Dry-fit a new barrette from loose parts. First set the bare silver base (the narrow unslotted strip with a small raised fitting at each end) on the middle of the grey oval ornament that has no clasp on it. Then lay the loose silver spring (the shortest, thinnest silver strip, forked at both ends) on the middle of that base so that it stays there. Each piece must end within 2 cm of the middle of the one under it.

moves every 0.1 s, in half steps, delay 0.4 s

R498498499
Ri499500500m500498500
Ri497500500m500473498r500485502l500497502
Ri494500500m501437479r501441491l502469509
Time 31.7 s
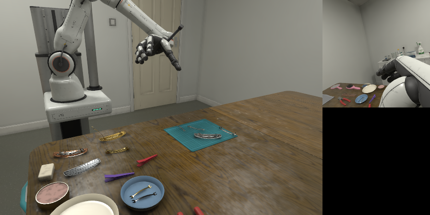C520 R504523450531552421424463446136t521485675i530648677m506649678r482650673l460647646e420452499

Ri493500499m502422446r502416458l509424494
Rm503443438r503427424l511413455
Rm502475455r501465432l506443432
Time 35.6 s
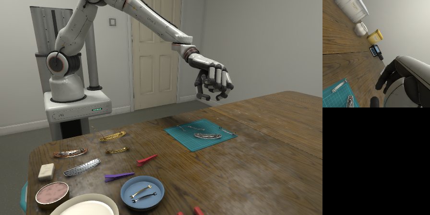C520 R552557427498589455580474445009t524545655i525589657m509562606r486557594l470555585e432459484

R518508489518476504500
R518506489515478502500
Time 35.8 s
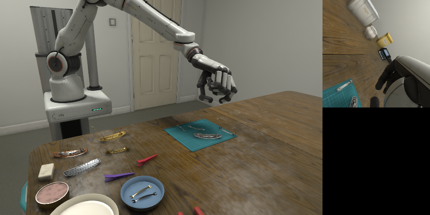C520 R555559426498592461587483453009t524545655i525589657m509562606r486557594l470555585e433459481

R516508491515478502500
R514508492515478502500
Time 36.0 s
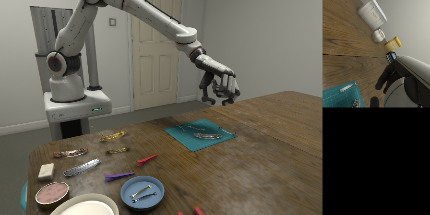C520 R557561425498594467592489462009t524545655i525589657m509562606r486557594l470555585e434460478

R514510492515478502500
R518510489517476502500
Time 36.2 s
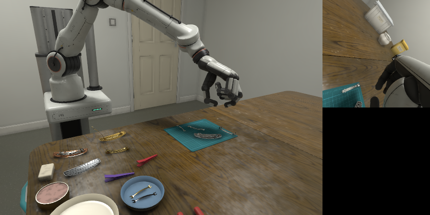C520 R559562424498596472595493470009t524545655i525589657m509562606r486557594l470555585e435462475

R520514488518474499500
R524518487520472499500
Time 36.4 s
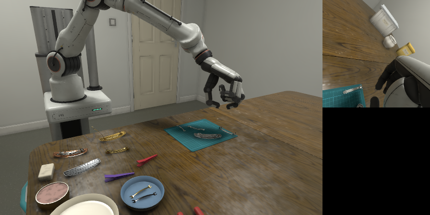C520 R561564423499597477597496477009t524545655i525589657m509562606r486557594l470555585e437463472

R527520486522472498500
R528522488522472496500
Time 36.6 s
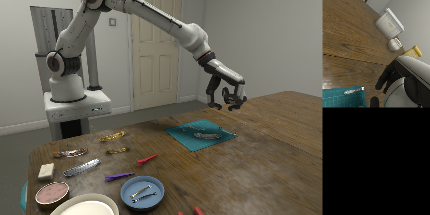C520 R563565423499598482599499485009t524545655i525589657m509562606r486557594l470555585e439466470

R526524489517476495500
R522522490513484494500
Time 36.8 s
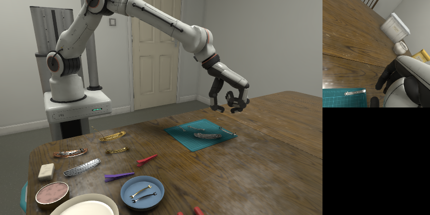C520 R565567421499599488600500495009t524545655i525589657m509562606r486557594l470555585e441469466

R517520493509492495500
R509512495505496497500
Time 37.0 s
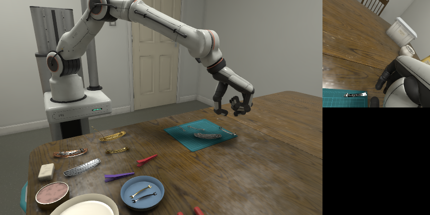C520 R569570420500600495600500506009t524545655i525589657m509562606r486557594l470555585e445475461

hold
hold
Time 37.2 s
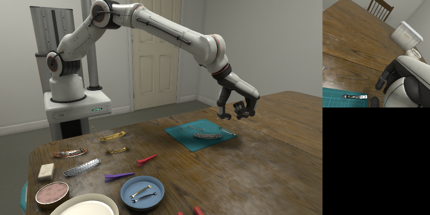C520 R572573419501600501599499514009t524545655i525589657m509562606r486557594l470555585e449482456

R498496501
hold
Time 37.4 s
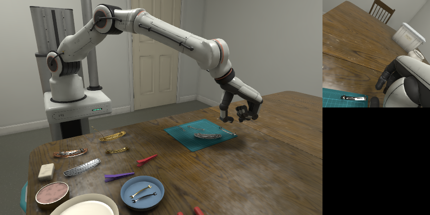C520 R574576419502600503599497517009t524545655i525589657m509562606r486557594l470555585e451487454

R497502503
R494516510500498500500
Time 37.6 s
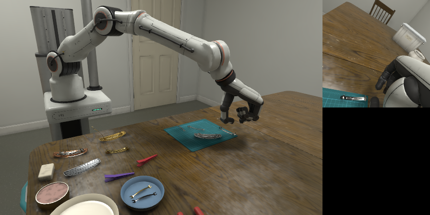C520 R574576418503600504598497517009t524545655i525589657m509562606r486557594l470555585e452489453

R493532519500494500500
R491542519500494500500
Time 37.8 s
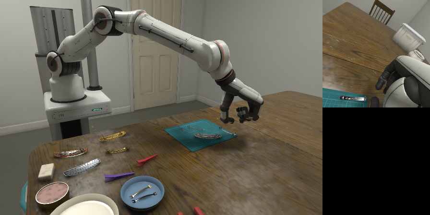C520 R574576418503600504598497517009t524545655i525589657m509562606r486557594l470555585e452489453

R492540515
R494534508500498500500
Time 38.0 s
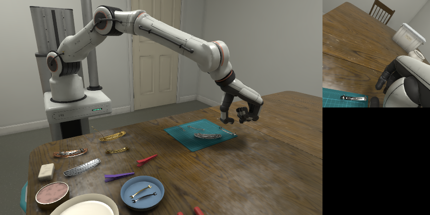C520 R574576419503600504598496517009t524545655i525589657m509562606r486557594l470555585e452488453

R495526505
R497520503
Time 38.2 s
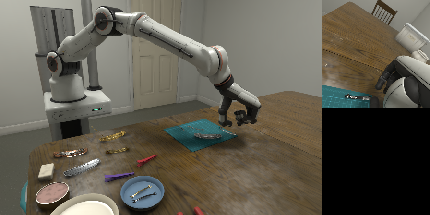C520 R573581421502600504598497520009t524545655i525589657m509562606r486557594l470555585e452489453

R498514501
R498510501
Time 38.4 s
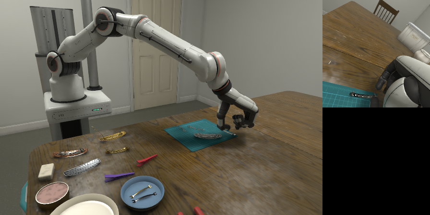C520 R572585422502600504598497520009t524545655i525589657m509562606r486557594l470555585e453489454

R498506501
hold
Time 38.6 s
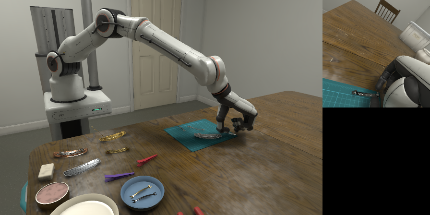C520 R572588422502600504598497521009t524545655i525589657m509562606r486557594l470555585e453490453

Ri500499500
hold
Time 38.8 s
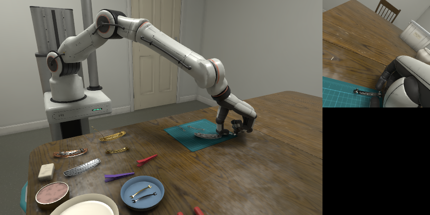C520 R572590422502600504598497521009t524545654i525589657m509562606r486557594l470555585e454491453

Rt500500501
Ri500499499
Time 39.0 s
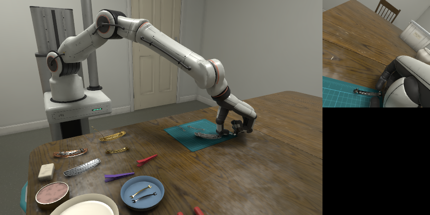C520 R573590422502600504598497521009t524545654i525589657m509562606r486557594l470555585e454491453

hold
R496502501t500503501i501496500
Rt500504500i501496500
Ri500495500
Rt500503500i500495500
Rt500503500
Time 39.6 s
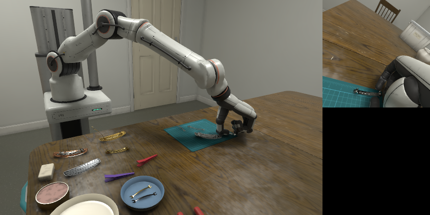C520 R573590422502600504598497521008t524545654i525588656m509562606r486557594l470555585e454492453

Ri501495500
Rt500503500i501495500
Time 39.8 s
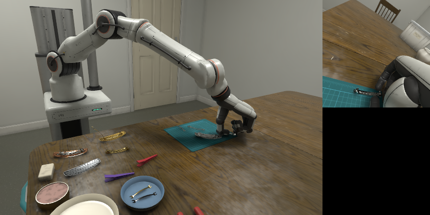C520 R572590422502600504598497521005t524547654i526586657m509562606r486557594l470555585e454491453

Rt500503500
Rt500503500i500496500
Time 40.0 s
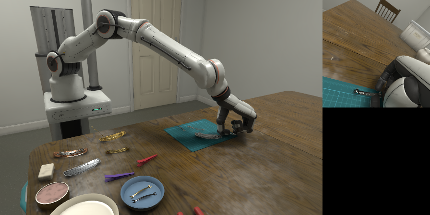C520 R573590423502600504598497521002t524549654i525584656m509562606r486557594l470555585e454492453

Rt500503501i500496501
Rt500503501i500496501
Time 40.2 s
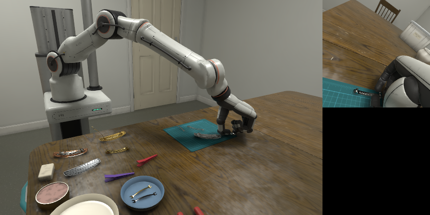C520 R573590423502600504598497521000t524551654i526582656m509562606r486557594l470555585e454492453

Rt500504501
Rt500500499i499500500
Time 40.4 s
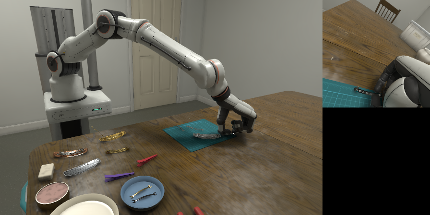C520 R573590423502600504598497521000t524552654i527579656m509562606r486557594l470555585e454492453

Rt500502498i500498498m500500498r500500498l500500499
R498502499t500503498i500497498m500499495r500500496l501500496
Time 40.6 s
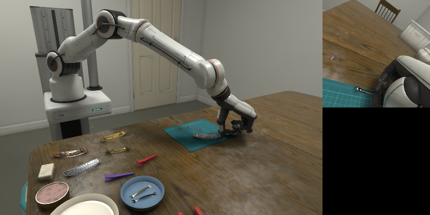C520 R573590423502600504598497521000t525554654i526577656m509562606r486557594l470555585e454491453

R498496499r500500496
R496488501m500500495r500500496l501501496
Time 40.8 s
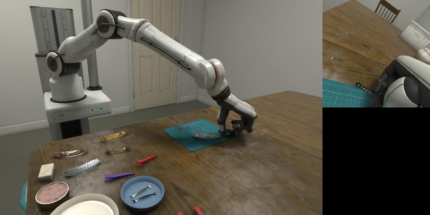C520 R573590423503600504598497521000t525555655i527576657m509562606r486557594l470555585e454491453

R496482501m500500495r500500496l501501496
R498476501i501497499r500500496
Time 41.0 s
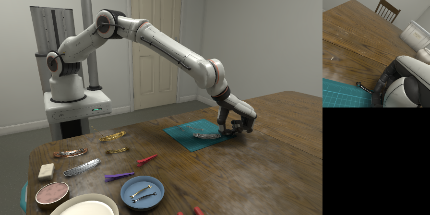C520 R573590423502600504598497521000t524555654i526576656m509562605r486557594l470555585e454492453

R498474501m500500496r500501496l500501497
R498474501m500500496r500501496l500501497
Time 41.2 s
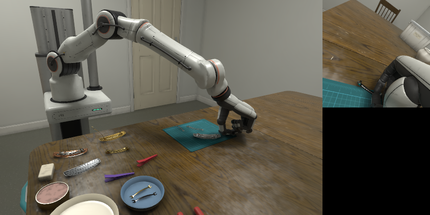C520 R573590422502600504598497521000t524556654i527575656m509561602r486557591l470555582e454492453

R498474501
R498474501t501504498i500497498m500501497r499501497l500501498
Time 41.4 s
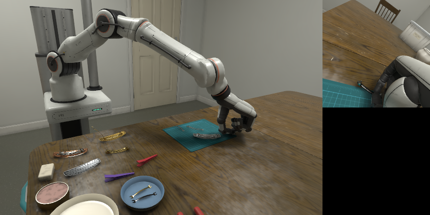C520 R572589423502600504598497521000t524556654i526575656m509561599r486557589l470556579e453491453

hold
hold
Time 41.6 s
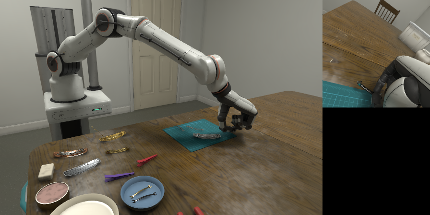C520 R572586422502600504598497521000t524556654i527575656m509561596r486557586l470557577e453490453

Rm500501499r500502499
hold
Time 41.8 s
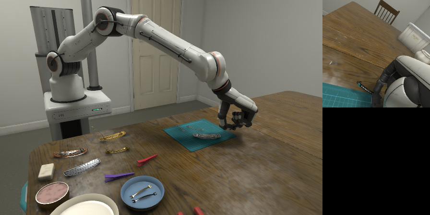C520 R572584422502600504598497521000t524556654i527575656m509561594r486558584l470557576e452489454

hold
hold
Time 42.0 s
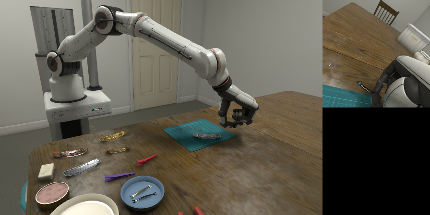C520 R572582422502600504598497521000t524556654i527575656m509562592r486558582l469558575e452488454

R496494501
hold
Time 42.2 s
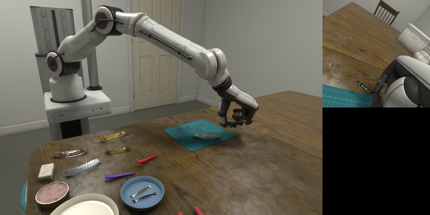C520 R572582422502600504598497521000t524556654i527575656m509563592r486560582l469558574e452488454

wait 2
R481480493503502497500
R465458485507504494500
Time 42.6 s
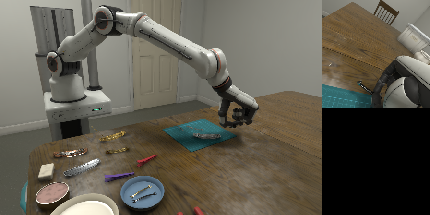C520 R572582423502600504598497521000t524556654i527575656m509563591r486560582l469558574e452488454

R442440470511508487500
R427442466518510481500
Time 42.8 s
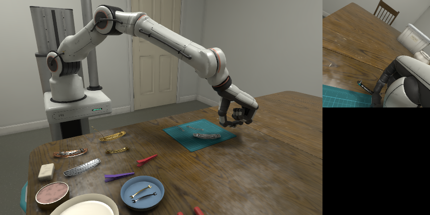C520 R572582423502600504598497521000t524556654i527575656m509563591r486560582l469558574e452488454

R416448458523514477500
R417460460525516477500
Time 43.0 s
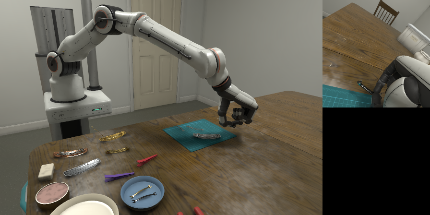C520 R571581422503600505598496520000t524556654i527575656m509563591r486560582l469558574e451487454

R417468460525518479500
R414472459523518479500
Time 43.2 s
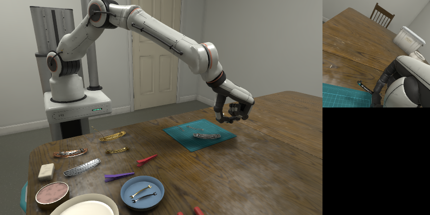C520 R566575420508599508598491518000t524556654i527575656m509563591r486560582l469558574e446480453

R414474457521518480500
R408478457521520480500
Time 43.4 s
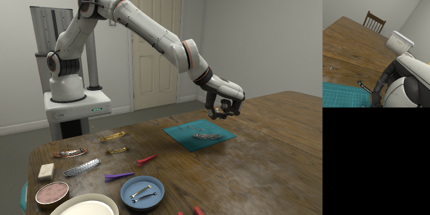C520 R558569416517597515598481512000t524556654i527575656m509563591r486560582l469558574e438473452

R403482454521522480500
R401484454520522482500
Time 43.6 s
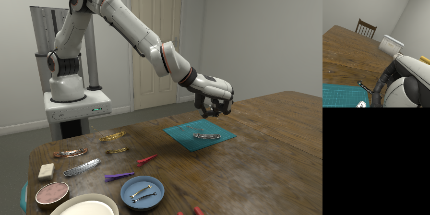C520 R550565412527594522596472503000t524556654i527575656m509563591r486560582l469558574e431468451

R400486452515522488500
R400488452512522492500
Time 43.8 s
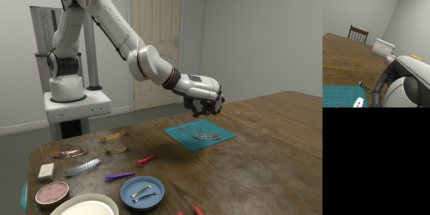C520 R541562408536589527593464494000t524556654i527575656m509563591r486560582l469558574e425465449

R401492454508522498500
R401496454504522501500
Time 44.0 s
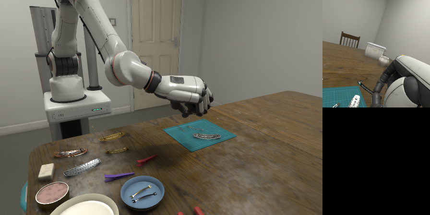C520 R531560403546584530589458483000t524556654i527575656m509563591r486560582l469558574e419462449

R401496456502522508500
R403498456499520513500
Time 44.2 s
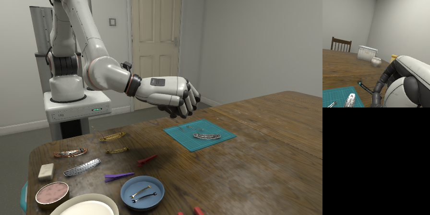C520 R521558398553579530585454473000t524556654i527575656m509563591r486560582l469558574e413460448

R405500455496522518500
R408504457494522522500
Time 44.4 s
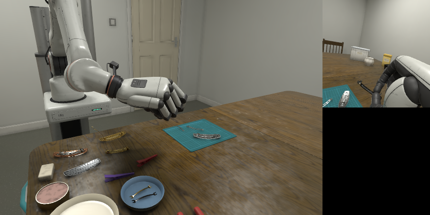C520 R511557392557577528581453464000t524556654i527575656m509563591r486560582l469558574e408458449

R408506458493522527500
R410506458492520531500
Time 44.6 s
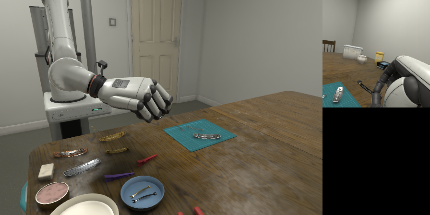C520 R501557387558578524578455457000t524556654i527575656m509563591r486560582l469558574e403455451

R412510459492520533500
R417512460492520533500
